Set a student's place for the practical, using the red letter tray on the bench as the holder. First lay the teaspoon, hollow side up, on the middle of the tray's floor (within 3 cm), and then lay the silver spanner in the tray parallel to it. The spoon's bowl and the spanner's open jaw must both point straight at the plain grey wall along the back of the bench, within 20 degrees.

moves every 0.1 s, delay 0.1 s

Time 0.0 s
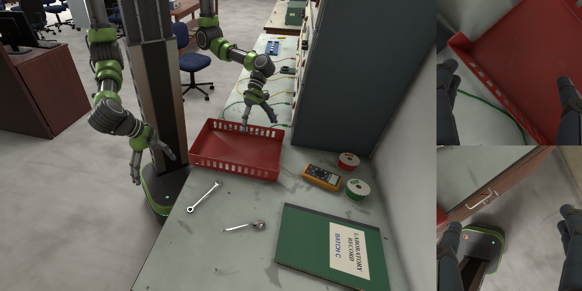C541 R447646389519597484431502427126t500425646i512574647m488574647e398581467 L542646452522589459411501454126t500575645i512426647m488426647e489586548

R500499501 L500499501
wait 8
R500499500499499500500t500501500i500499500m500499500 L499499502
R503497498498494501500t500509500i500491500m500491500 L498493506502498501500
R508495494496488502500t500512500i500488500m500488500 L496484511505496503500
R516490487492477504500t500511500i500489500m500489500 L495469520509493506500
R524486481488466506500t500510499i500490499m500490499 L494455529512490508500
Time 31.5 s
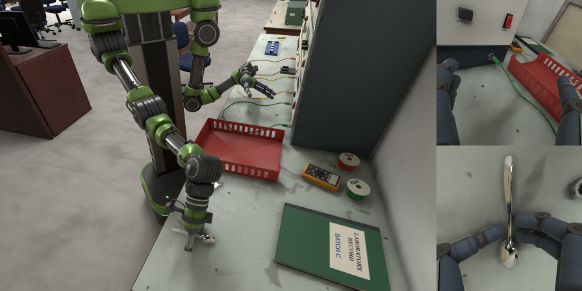C541 R483669341492600504521497598011t500485628i512514630m488514631e440614426 L550637501547518413418472450126t500575645i512426647m488426647e462672549

Ri500495500m500495500
Rt500504501i500495500m500495500
Rt500504501i500495500m500495500
Ri500495500m500495500
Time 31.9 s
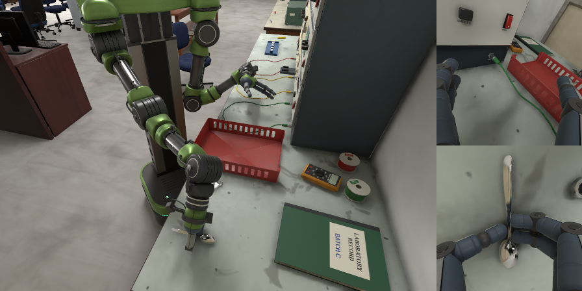C541 R483669341492600505521497598001t500490628i512508631m488508631e440614426 L550637502547518413418472450126t500575645i512426647m488426647e462672549

Rt500504501
Rt500500499i500499499m500499499
Rt500502498i500498498m500498498
R498502502
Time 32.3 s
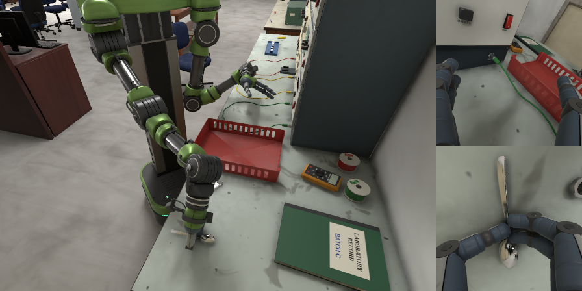C541 R483669341492600505520497598000t500492628i512506630m488506630e440614426 L550637502547518413418472450126t500575645i512426647m488426647e462672549

R498499502t500504498i500496498m500497498
R498495502m500497499
R498491502
R499488502
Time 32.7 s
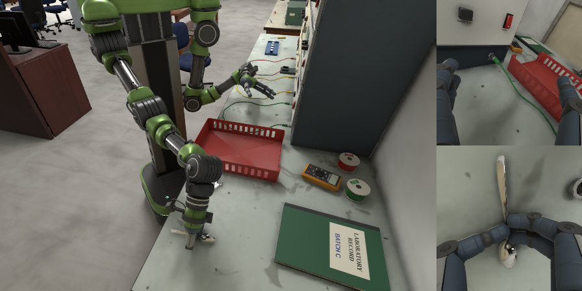C541 R483669342492600505520497598000t500492628i512506630m488505630e440615426 L550637501547518413418472450126t500575645i512426647m488426647e462672549

R499487501t500504498i500498499m500498499
R499487501t500503499
hold
R499494501m500499499
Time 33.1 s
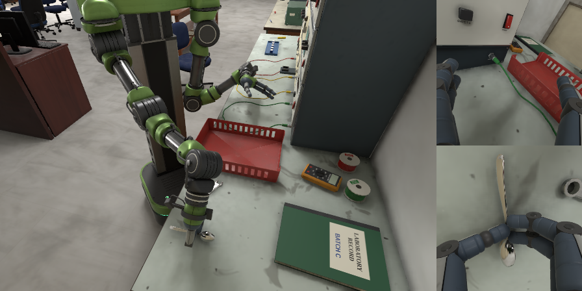C541 R483665342492600505520497598000t500492629i512506630m488505630e440615426 L550637501547518413418472450126t500575645i512426647m488426647e462672549

hold
hold
hold
L499499501
R499496501e501494499 L499495501e501497501
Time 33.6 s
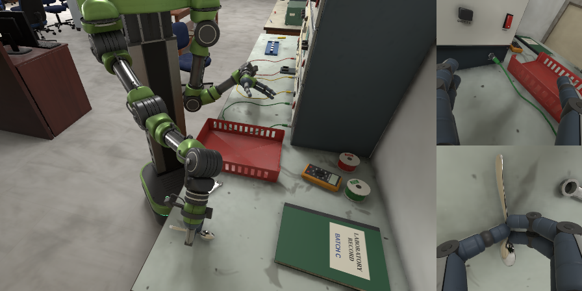C541 R483664342492600505520497598000t500492629i512506630m488505630e440615426 L550637501547518413418472450126t500575645i512426647m488426647e462672549

R499489501e501487499 L499489501e501490501
R499479501e501479499 L500480501e501482501
R499471501e501473499 L500472501e503476501
R499466501e501470499 L499467501e504474501
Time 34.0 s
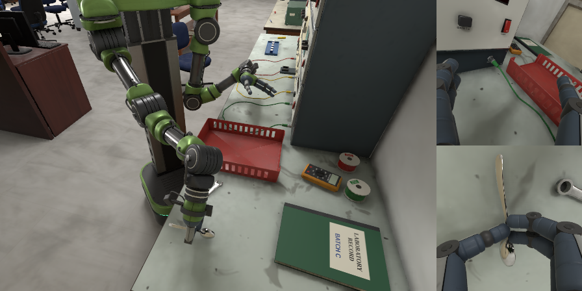C541 R483657341492600505520497598000t500492629i512506630m488505630e440610426 L550630501547518413418472450126t500575645i512426647m488426647e463667549

R499468502e501470499 L499468501e503474501
R499471502e501471499 L499471501e501474501
R499474501e500471499 L499474501e500473501
R499474501e500471499 L499473501e500473501
